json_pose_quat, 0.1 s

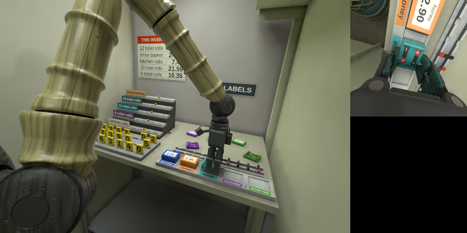R 267 -674 894, 0 0 -100, 78 -63 0, 51. Camera -212 -367 1249, 92 -26 -30, -26 -96 4
{"arm": {"position": [0.267, -0.674, 0.894], "rotation": [0.000, 0.903, 0.429, -0.001], "gripper": 0.051}}

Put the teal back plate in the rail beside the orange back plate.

{"arm": {"position": [0.266, -0.674, 0.891], "rotation": [0.001, 0.903, 0.429, -0.002], "gripper": 0.041}}
